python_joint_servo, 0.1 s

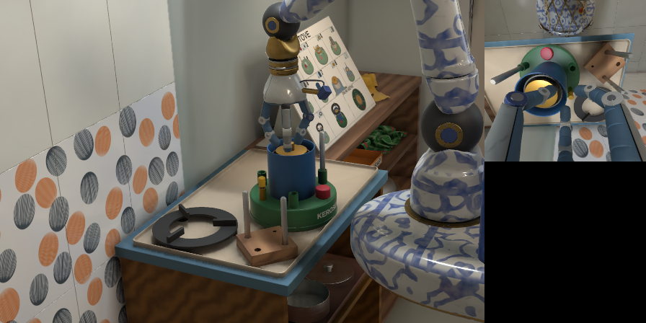R joints -11 5 -14 122 1 54 -61, 403 -16 996, -1 0 -100, 54 84 -1, 33, tips 0 -25 147, 21 12 146, -21 13 147. Torso joints 521. Base. Camera -292 1380 1610, 46 -80 -39, -88 -48 -6
arm.servo_j([-0.188, 0.089, -0.244, 2.131, 0.023, 0.936, -1.070])
arm.gripper.move(0.033)
arm.move_thumb(0.000, -0.025, 0.147)
arm.move_index(0.021, 0.012, 0.146)
arm.move_middle(-0.021, 0.013, 0.147)
torso.move(0.521)
base.move(0.000, 0.000, 0.000)

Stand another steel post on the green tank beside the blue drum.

arm.servo_j([-0.260, 0.129, -0.184, 2.113, 0.030, 0.903, -0.944])
arm.move_thumb(0.000, -0.024, 0.146)
arm.move_index(0.021, 0.012, 0.147)
arm.move_middle(-0.021, 0.012, 0.146)
